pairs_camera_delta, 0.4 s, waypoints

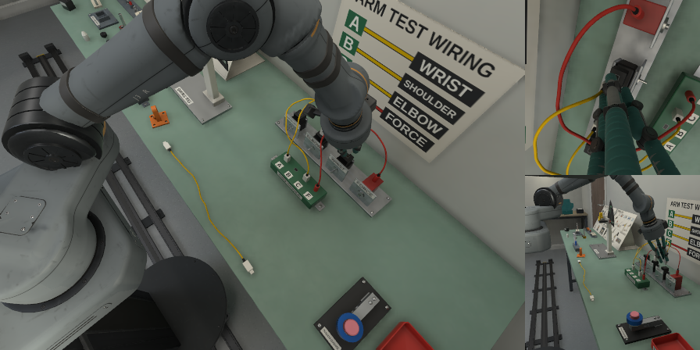R 232 -72 708, 34 23 91, 18 94 -30, 19. Base. Camera 706, 1 -49 -87

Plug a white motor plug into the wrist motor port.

position x=+0 y=+4 z=+6 rotation rx=+1.0 ry=-0.6 rz=-0.3 grip=-19 | base forward=+0 left=+0 turn_left=+0.0
